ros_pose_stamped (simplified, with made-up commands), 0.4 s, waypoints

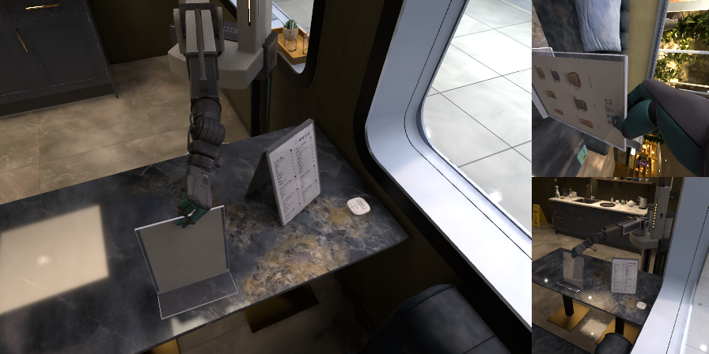R 813 349 309, 63 -44 -64, 59 81 2, 0, tips 17 43 120, 22 58 122, 5 55 122, -8 28 65, -16 31 56. Camera 1211 704 1024, -64 -22 -74, -36 93 3
pose: {position: {x: 0.8131, y: 0.3488, z: 0.3094}, orientation: {x: 0.284, y: 0.860, z: -0.125, w: 0.406}}
gripper: {position: 0.0000}
thumb: {thumb_x: 0.0167, thumb_y: 0.0433, thumb_z: 0.1204}
index: {index_x: 0.0219, index_y: 0.0583, index_z: 0.1219}
middle: {middle_x: 0.0049, middle_y: 0.0550, middle_z: 0.1218}
ring: {ring_x: -0.0079, ring_y: 0.0285, ring_z: 0.0650}
little: {little_x: -0.0164, little_y: 0.0309, little_z: 0.0565}

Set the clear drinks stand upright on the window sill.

pose: {position: {x: 0.8121, y: 0.3490, z: 0.3289}, orientation: {x: 0.284, y: 0.859, z: -0.124, w: 0.406}}
gripper: {position: 0.0001}
thumb: {thumb_x: 0.0202, thumb_y: 0.0716, thumb_z: 0.1031}
index: {index_x: 0.0208, index_y: 0.0437, index_z: 0.1168}
middle: {middle_x: 0.0048, middle_y: 0.0403, middle_z: 0.1132}
ring: {ring_x: -0.0082, ring_y: 0.0284, ring_z: 0.0637}
little: {little_x: -0.0157, little_y: 0.0309, little_z: 0.0574}
